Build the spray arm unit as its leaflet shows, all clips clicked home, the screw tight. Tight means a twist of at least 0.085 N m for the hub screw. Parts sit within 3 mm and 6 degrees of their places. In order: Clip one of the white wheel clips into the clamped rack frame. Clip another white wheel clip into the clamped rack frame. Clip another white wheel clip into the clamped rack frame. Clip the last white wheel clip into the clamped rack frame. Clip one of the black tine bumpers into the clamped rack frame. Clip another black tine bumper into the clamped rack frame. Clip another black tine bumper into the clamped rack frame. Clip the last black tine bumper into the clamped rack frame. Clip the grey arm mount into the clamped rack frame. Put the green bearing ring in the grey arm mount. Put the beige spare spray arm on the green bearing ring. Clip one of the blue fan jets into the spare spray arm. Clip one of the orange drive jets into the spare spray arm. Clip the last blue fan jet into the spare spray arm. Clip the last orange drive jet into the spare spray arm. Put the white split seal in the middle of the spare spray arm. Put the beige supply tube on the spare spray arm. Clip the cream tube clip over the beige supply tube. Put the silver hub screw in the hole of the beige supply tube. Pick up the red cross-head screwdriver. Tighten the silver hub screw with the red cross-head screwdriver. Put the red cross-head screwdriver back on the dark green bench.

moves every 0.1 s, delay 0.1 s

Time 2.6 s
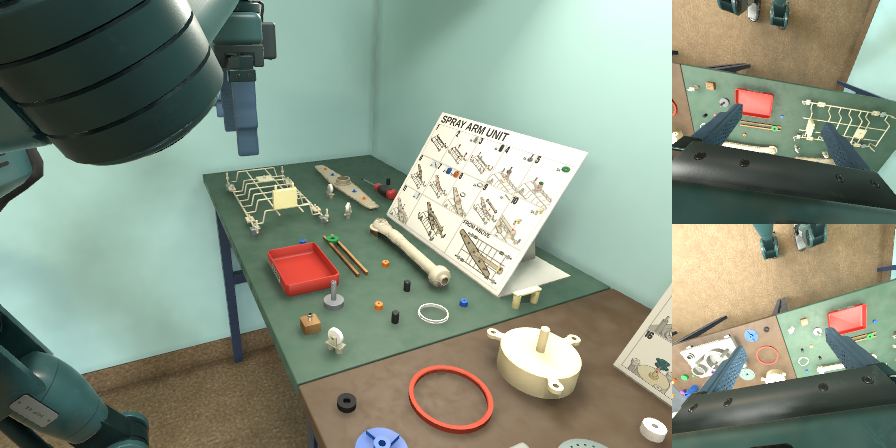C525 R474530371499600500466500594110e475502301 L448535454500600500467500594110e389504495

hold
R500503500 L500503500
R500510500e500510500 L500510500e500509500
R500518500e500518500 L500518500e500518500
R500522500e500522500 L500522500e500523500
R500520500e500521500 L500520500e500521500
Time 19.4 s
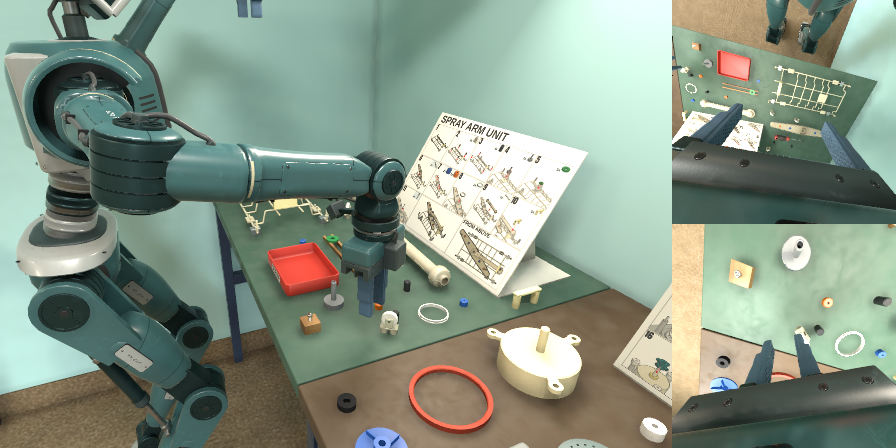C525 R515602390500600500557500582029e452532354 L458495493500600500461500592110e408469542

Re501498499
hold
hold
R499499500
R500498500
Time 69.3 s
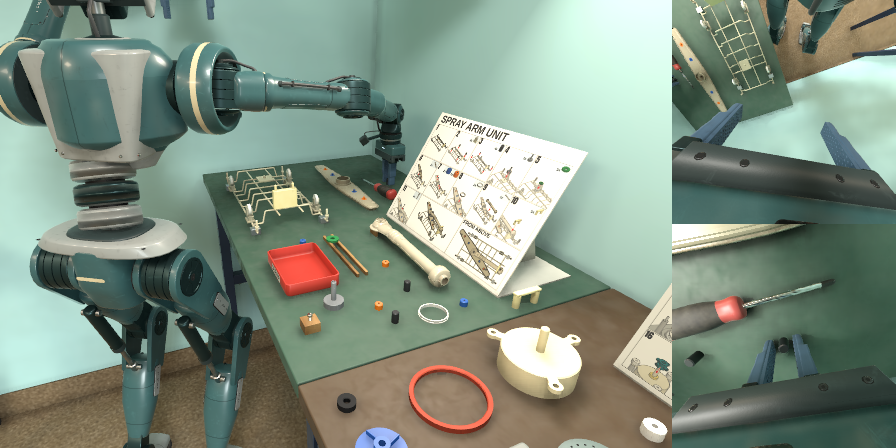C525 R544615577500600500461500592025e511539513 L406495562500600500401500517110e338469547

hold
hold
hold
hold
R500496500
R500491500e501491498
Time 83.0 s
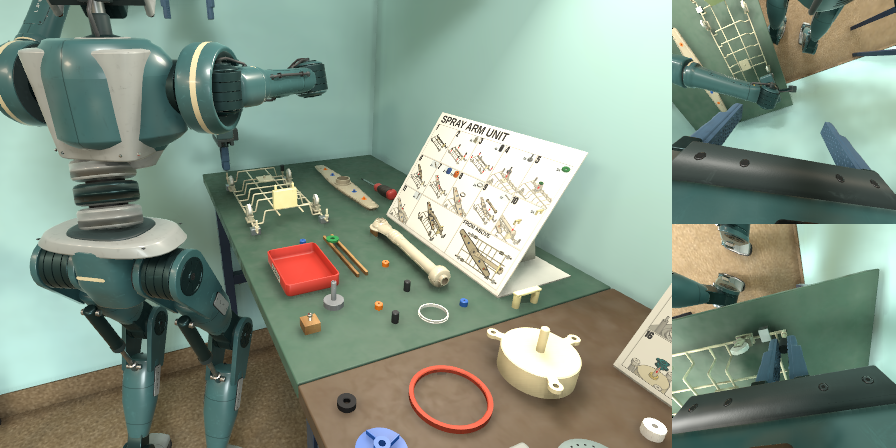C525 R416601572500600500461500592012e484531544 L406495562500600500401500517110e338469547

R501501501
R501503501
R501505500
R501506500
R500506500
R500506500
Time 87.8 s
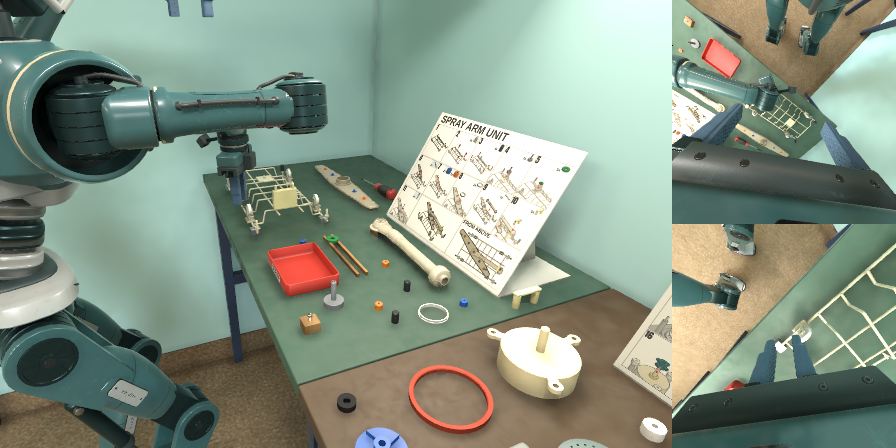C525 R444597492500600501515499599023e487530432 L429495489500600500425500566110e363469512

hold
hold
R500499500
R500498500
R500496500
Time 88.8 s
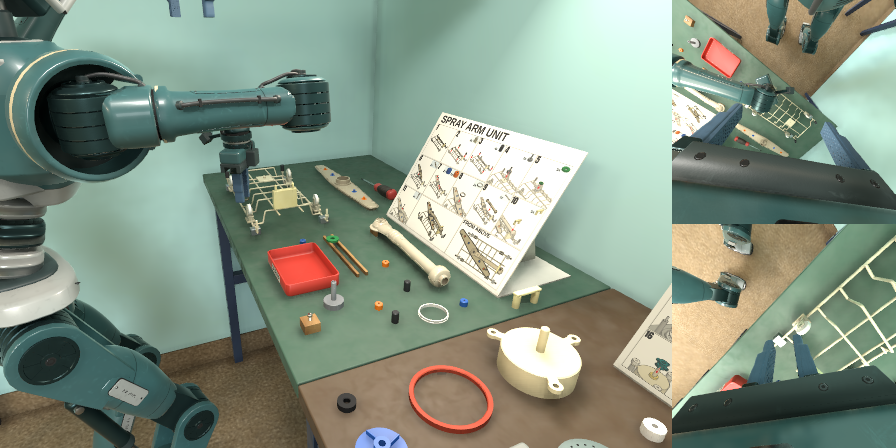C525 R446595490500600500515500599026e488529430 L429495489500600500425500566110e363469512

R538503472
R542504469
R544505467
R543505468
R543505468
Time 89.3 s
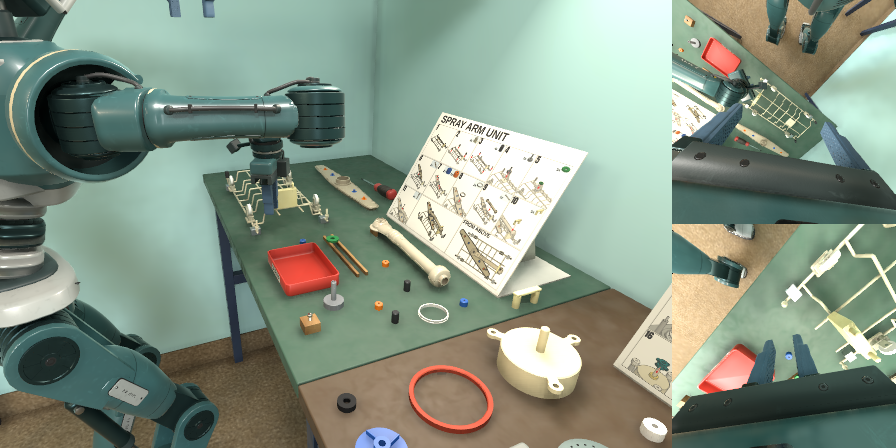C525 R469597473499600501515499599026e494530403 L429495489500600500425500566110e363469512

R543504468499500499500e500499458
R543504468e498498461
R544504468e496499463
R544505467e494500465
R544505467
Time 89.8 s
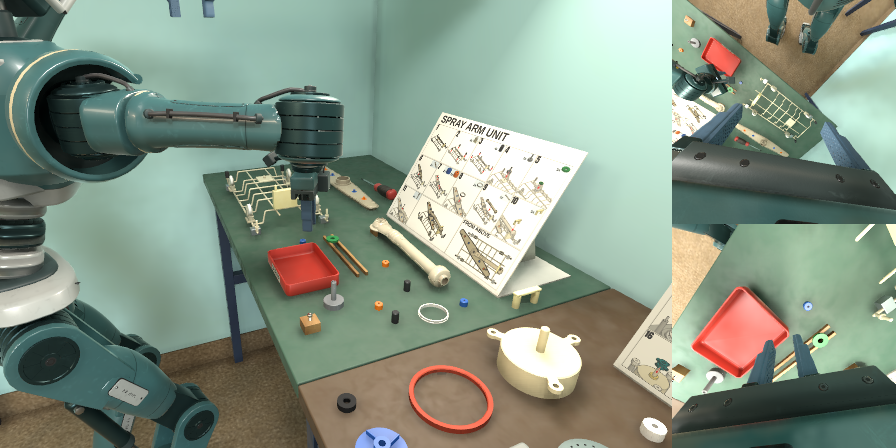C525 R489599458500600501515499599026e493529386 L429495489500600500425500566110e363469512

R543505467
R543504468
R543504468
R543505468
R543505467499500500500
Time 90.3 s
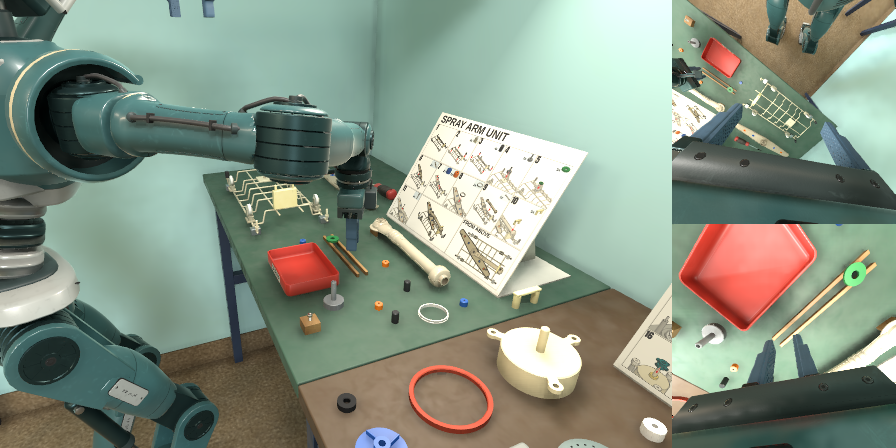C525 R514602439500600501515499599026e488531370 L429495489500600500425500566110e363469512

R542504468
R541504470
R537506472
R527508480
R517508487
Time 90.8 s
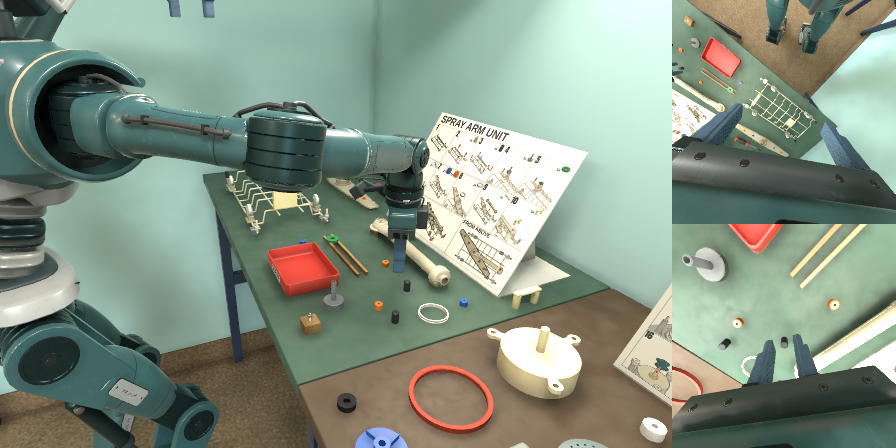C525 R534605424499600500515500599026e487532368 L429495489500600500425500566110e363469512

R508507495
R502505498
hold
R500501500
hold
hold
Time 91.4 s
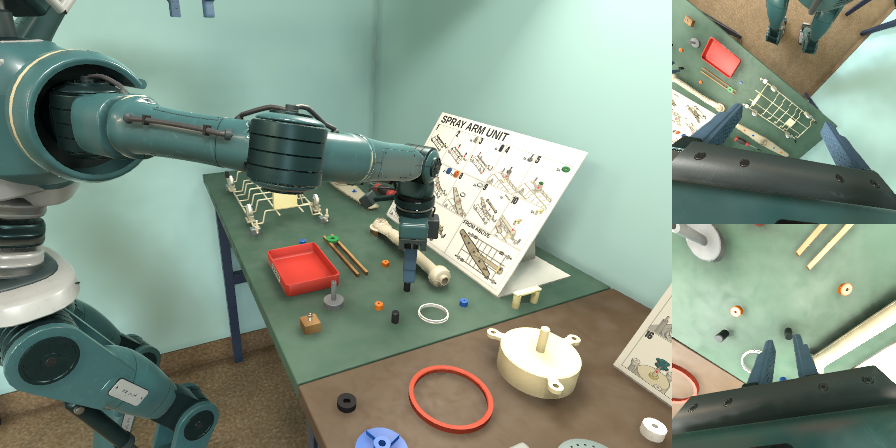C525 R536607422500600500515500599026e488532369 L429495489500600500425500566110e363469512

hold
hold
R500500501
R500500502
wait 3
R500504501
R499509503e503499505
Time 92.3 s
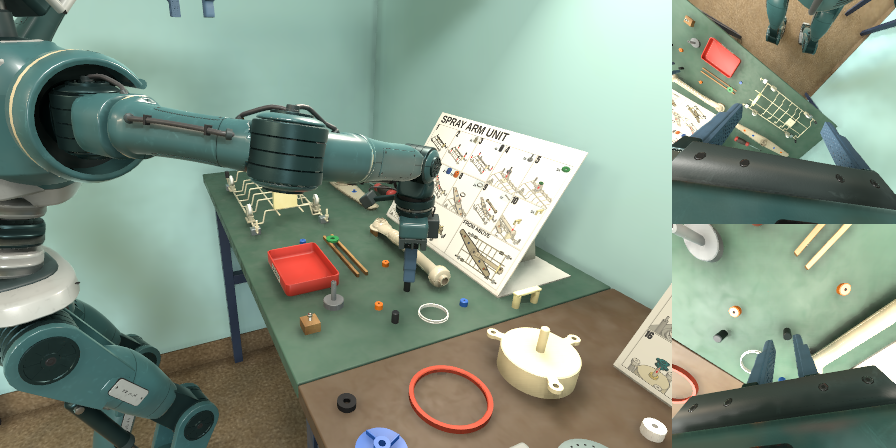C525 R536607423500600500515500599026e488532369 L429495489500600500425500566110e363469512

R499515504
R500517504
R500515501
R500509500
hold
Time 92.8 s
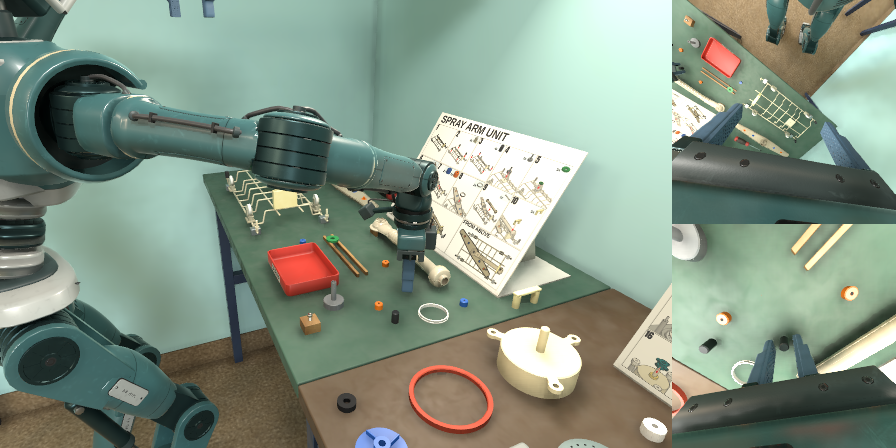C525 R536614424500600500515500599026e489533372 L429495489500600500425500566110e363469512

hold
hold
R501500500500500500474
hold
R500500501
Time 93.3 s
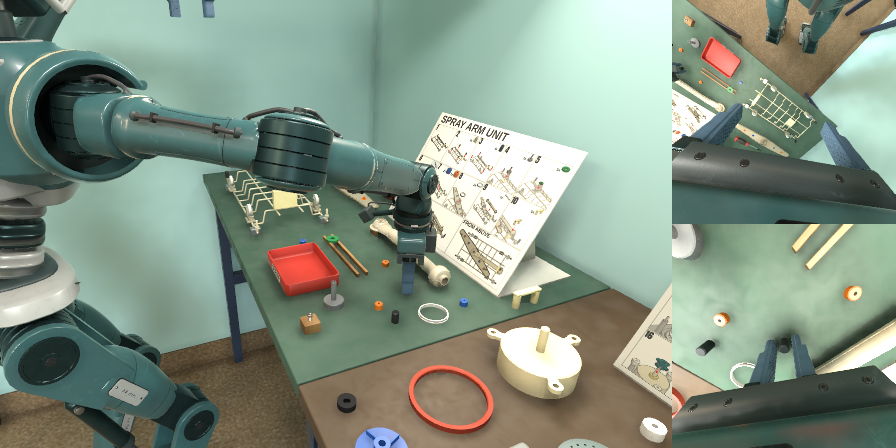C525 R536615424500600500515500599013e489533372 L429495489500600500425500566110e363469512

hold
hold
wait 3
R500496499
R500491499
R500484500
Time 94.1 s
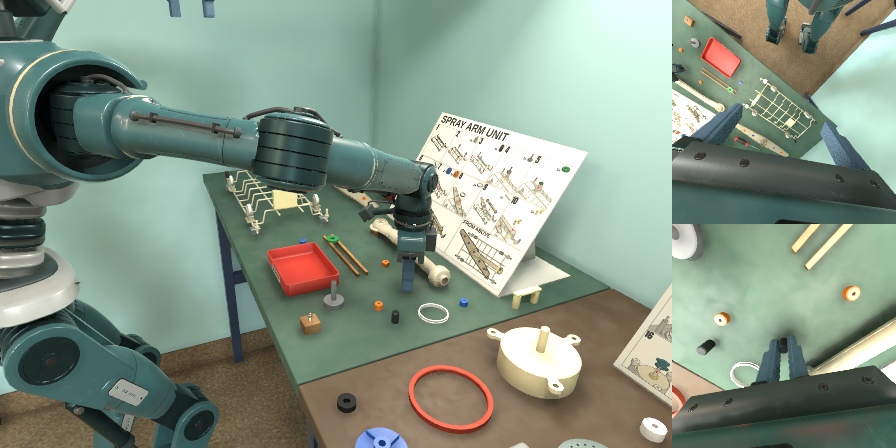C525 R536613424500600500515500599012e489533371 L429495489500600500425500566110e363469512

R499479501
R498477505
R494479510
R488484522
R481490534
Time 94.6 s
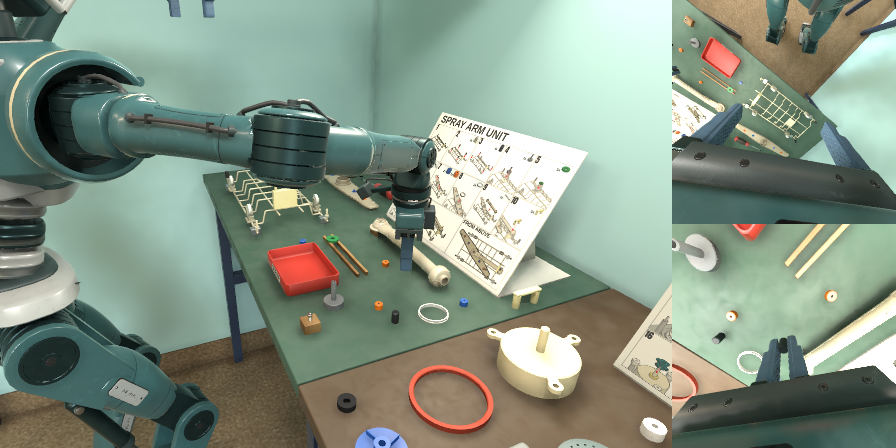C525 R534603427500600500515500599012e488531370 L429495489500600500425500566110e363469512

R477494543
R475496548e509496526
R474497549
R473497549
R473497548
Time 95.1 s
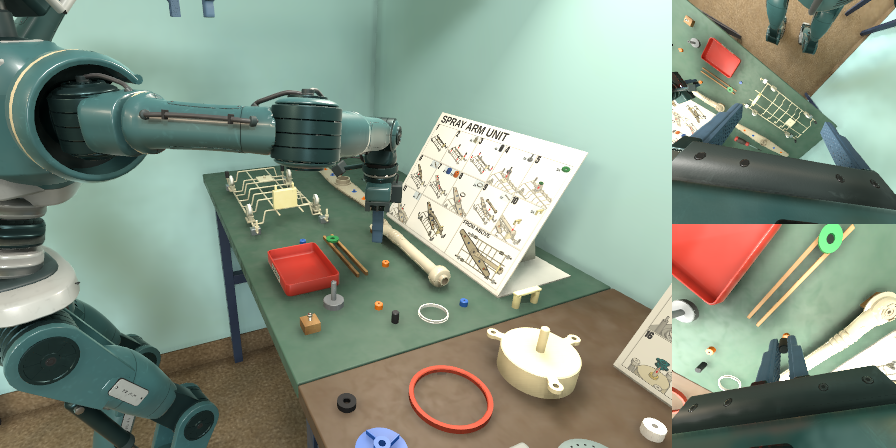C525 R520600453500600500515500599012e493530386 L429495489500600500425500566110e363469512

R474497548
R474497548
R473497548e502498541
R474497548e498497542
R474496548e496498543
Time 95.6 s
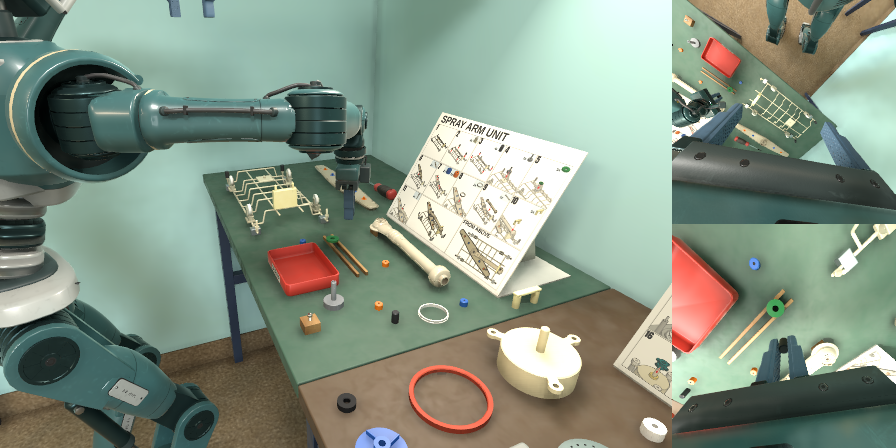C525 R506599479500600499515501599012e494529407 L429495489500600500425500566110e363469512

R475497546501500500500e494500541
R477499542
R483502531
R489505519
R495506509
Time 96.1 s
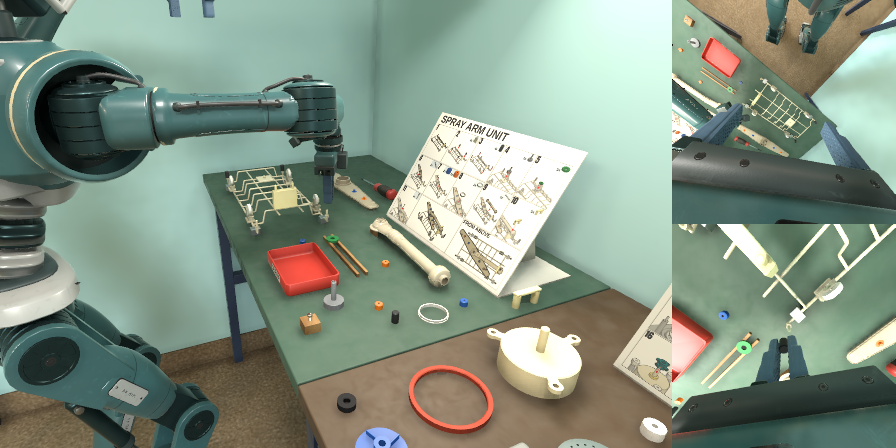C525 R497599497500600500515500599012e491530423 L429495490500600500425500566110e363469512

R499505503
R500503500
hold
hold
hold
R501501500
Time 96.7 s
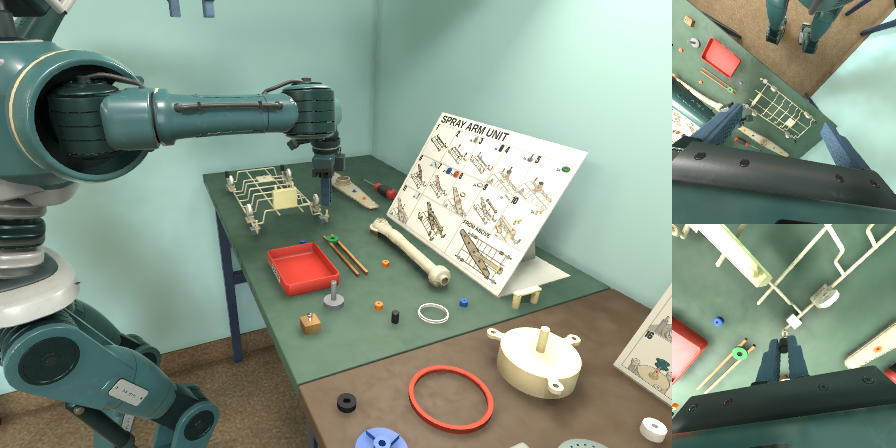C525 R496601498500600500515500599012e490531425 L429495489500600500425500566110e363469512

R501503501
R501505501
R500506500
R500506500
R500505500
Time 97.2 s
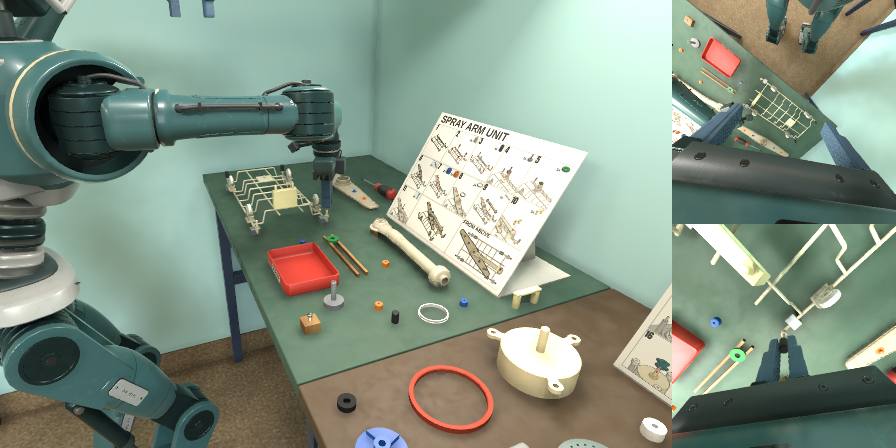C525 R496603498500600500515500599012e490532425 L429495489500600500425500566110e363469512

R500505500
R500506500
R500506500
R500506500
R500505500
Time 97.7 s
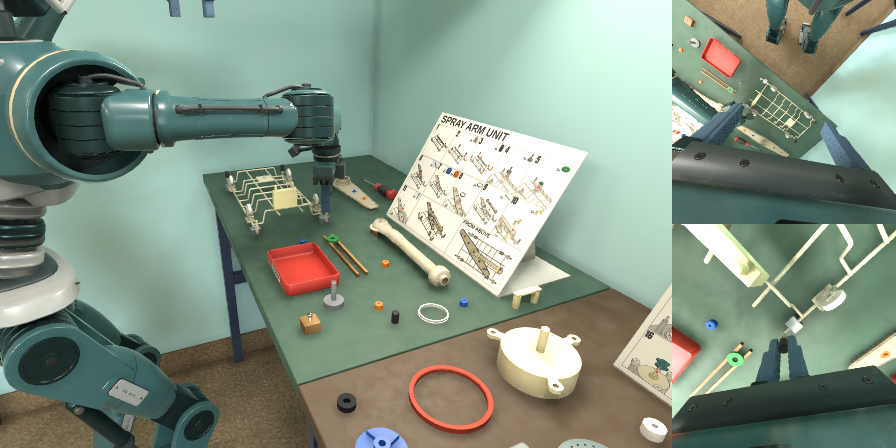C525 R496606498500600500515500599012e490534426 L429495489500600500425500566110e363469512

R500505500
R500505500
R500505500
R500504500
hold
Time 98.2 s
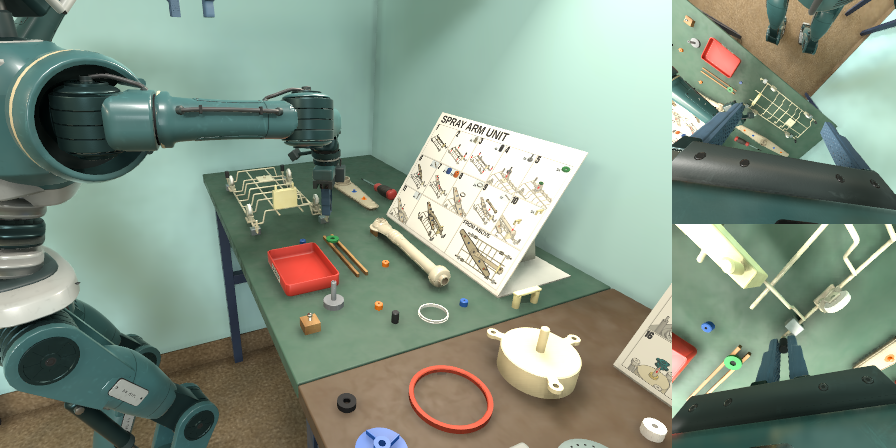C525 R496608498500600500515500599012e490535426 L429495489500600500425500566110e363469512

hold
hold
R500503500500500500514
R500502500500500500511
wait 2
R500500499
R500497499
R500490500
R501485500
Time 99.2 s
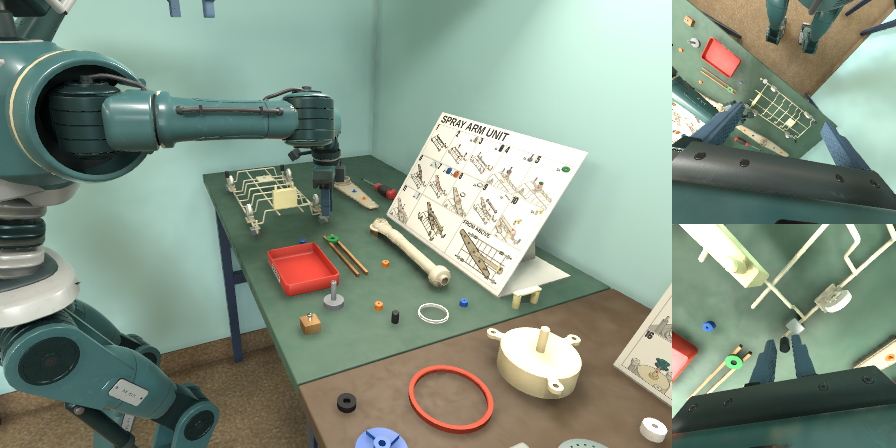C525 R496606498500600500515500599023e490534426 L429495489500600500425500566110e363469512

R502484496
R503486490500500500503
R507489478
R511494466
R515499456
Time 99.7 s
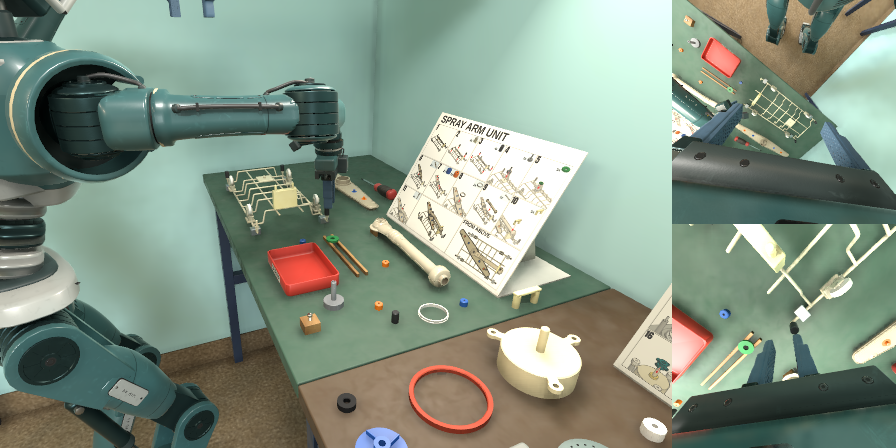C525 R499600490500600501515499599026e493530416 L429495489500600500425500566110e363469512

R516502451499500500500
R517503449
R516503448e501497453
R516503448e497498452
R516503449e495499455
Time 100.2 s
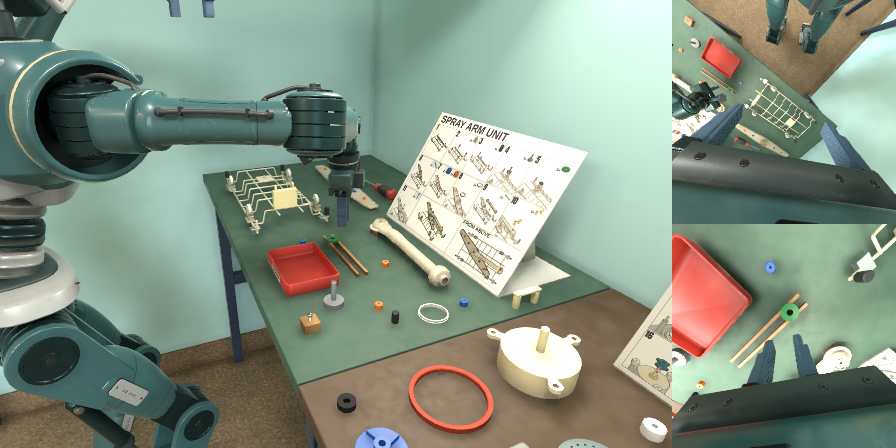C525 R506601466500600500515500599026e494530396 L429495489500600500425500566110e363469512

R517503449e492500456
R517503449e490500458
R517503448
R516503449
R516503448
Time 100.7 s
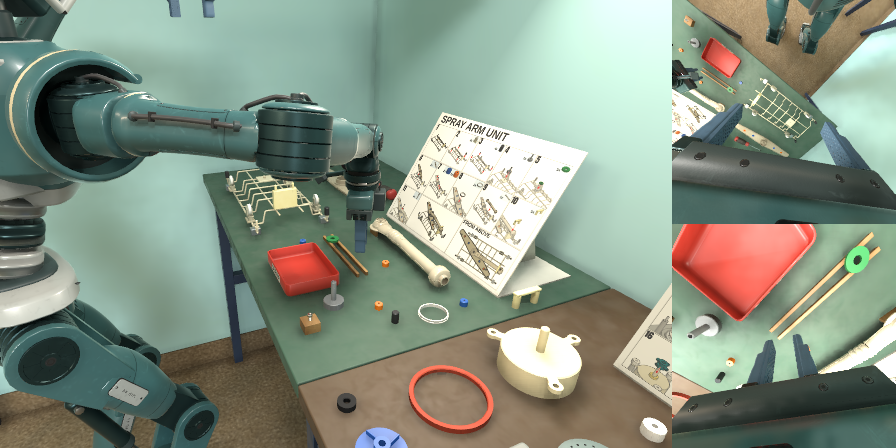C525 R515602439500600500515500599026e489530373 L429495489500600500425500566110e363469512

R516503449
R517503449
R517503449
R516504451
R514505456499500500500
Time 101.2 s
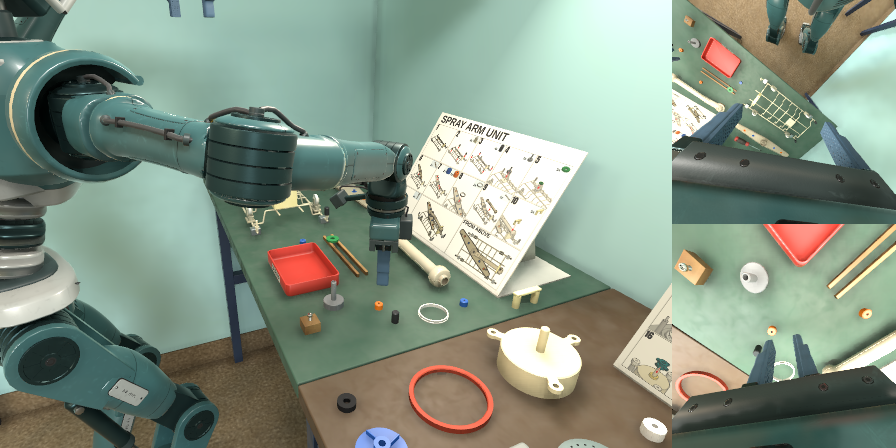C525 R524604409500600501515499599026e478531353 L429495489500600500425500566110e363469512

R510506468
R506508480
R503507491
R501505497
hold
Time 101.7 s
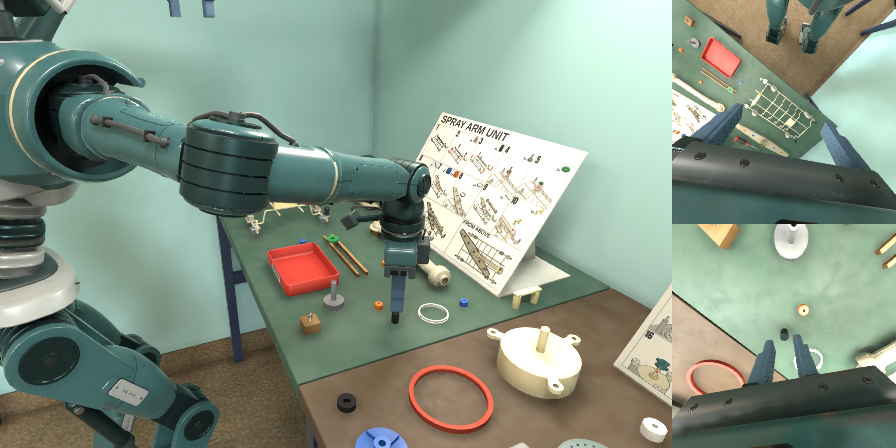C525 R527607399500600500515500599026e476531350 L429495489500600500425500566110e363469512

hold
hold
R500505501
R500511501
R500516501
R499517501
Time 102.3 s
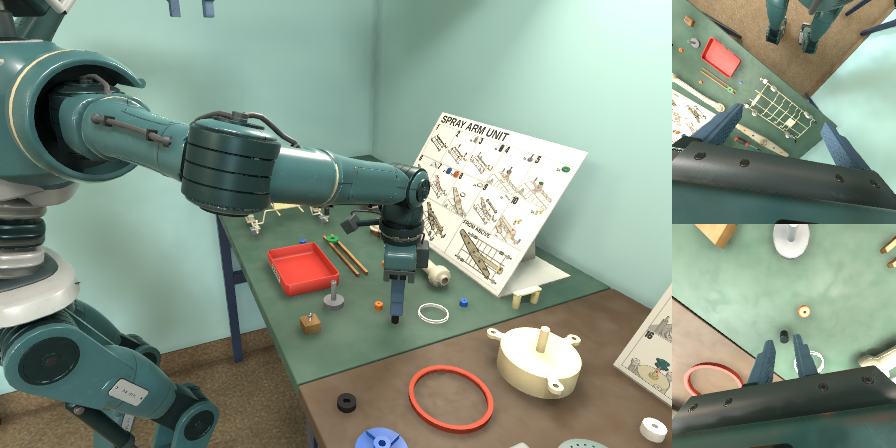C525 R527610400500600500515500599026e476531350 L429495489500600500425500566110e363469512

R499513501
R500507500
hold
R500501500
R500501500501500500474
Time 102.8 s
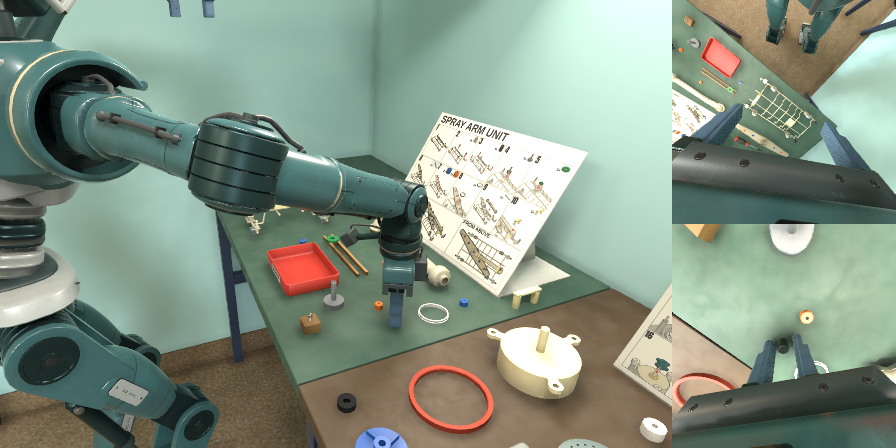C525 R527615400500600500515500599026e478531352 L429495489500600500425500566110e363469512

hold
R500500499500500500500
hold
hold
hold
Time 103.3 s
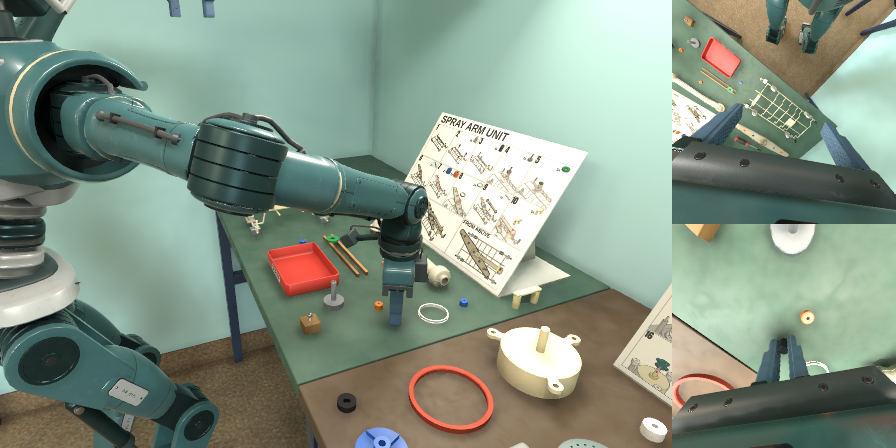C525 R527615400500600500515500599012e477531352 L429495489500600500425500566110e363469512

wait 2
R500496500
R500491500
R500484500
R500478501
R496477504
R491479510
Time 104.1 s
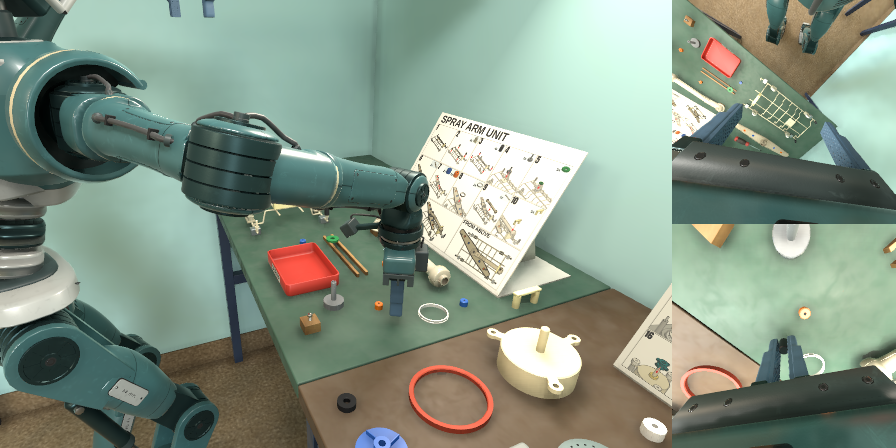C525 R526608400500600500515500599012e476531350 L429495489500600500425500566110e363469512

R483485520
R474491530
R467495537
R464497540
R463498542
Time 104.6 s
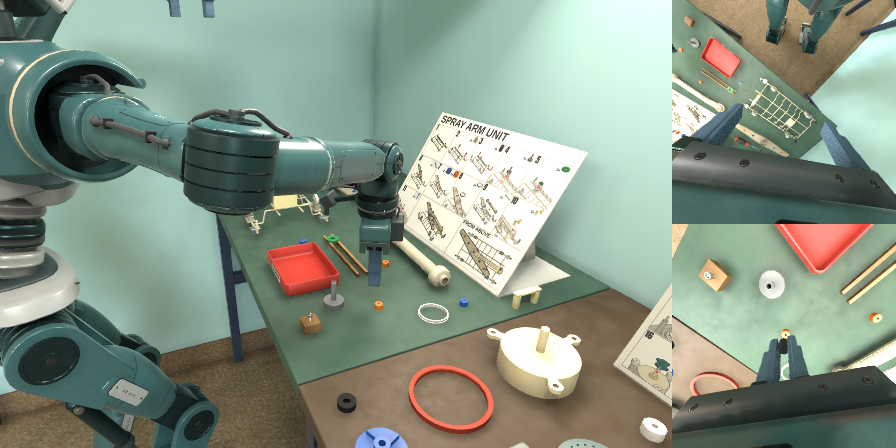C525 R516602412500600500515500599012e477530351 L429495489500600500425500566110e363469512

R463498542
R462498542e516498523 Le501500500
R462498541
R463497542501500500500
R463499541
